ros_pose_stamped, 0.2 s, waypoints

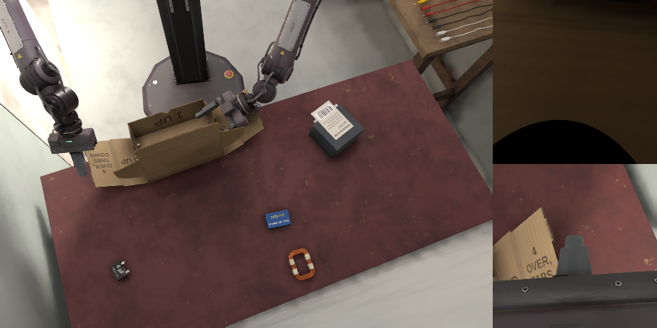R 607 -319 912, 64 -1 -77, -3 -100 0, 0. L 514 42 901, 26 -88 -40, 96 28 2, 86. Base. Camera 1031 51 1975, -34 8 -94, 15 99 3
right_pose: {position: {x: 0.6074, y: -0.3192, z: 0.9116}, orientation: {x: 0.940, y: -0.014, z: 0.340, w: 0.003}}
right_gripper: {position: 0.0000}
left_pose: {position: {x: 0.5135, y: 0.0424, z: 0.9007}, orientation: {x: 0.507, y: 0.665, z: -0.325, w: 0.442}}
left_gripper: {position: 0.0858}
base: {forward: 0.0000, left: 0.0000, turn_left: 0.000}

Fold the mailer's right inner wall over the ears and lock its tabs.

right_pose: {position: {x: 0.6094, y: -0.3185, z: 0.9101}, orientation: {x: 0.940, y: -0.011, z: 0.342, w: 0.003}}
right_gripper: {position: 0.0005}
left_pose: {position: {x: 0.5129, y: 0.0455, z: 0.8924}, orientation: {x: 0.504, y: 0.671, z: -0.328, w: 0.433}}
left_gripper: {position: 0.0863}
